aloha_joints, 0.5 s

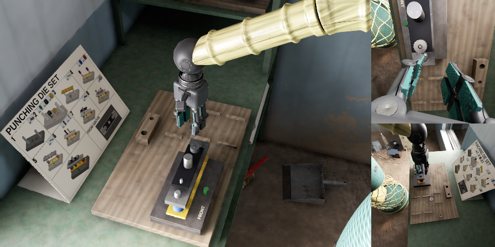R joints 166 -2 4 108 3 -58 109, 657 -169 225, 0 1 -100, 96 -28 0, 42. Torso joints 494. Camera 354 596 1080, 27 -64 -72, -93 -37 -1
[2.899, -0.044, 0.064, 1.878, 0.044, -1.019, 1.908, 0.38, 0.494]

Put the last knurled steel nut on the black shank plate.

[2.871, -0.021, 0.047, 1.876, 0.024, -0.991, 1.427, 0.38, 0.494]
